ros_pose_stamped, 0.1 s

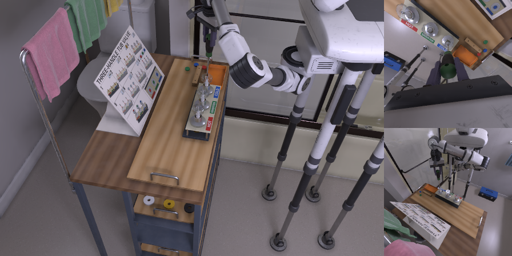R 573 -121 324, 0 0 -100, 60 -80 0, 31. Camera 663 1103 1096, -2 -69 -72, -100 1 2
pose: {position: {x: 0.5732, y: -0.1208, z: 0.3239}, orientation: {x: 0.949, y: 0.316, z: 0.000, w: 0.000}}
gripper: {position: 0.0313}

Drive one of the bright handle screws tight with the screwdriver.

pose: {position: {x: 0.5729, y: -0.1206, z: 0.3225}, orientation: {x: 0.991, y: 0.134, z: 0.000, w: 0.001}}
gripper: {position: 0.0266}
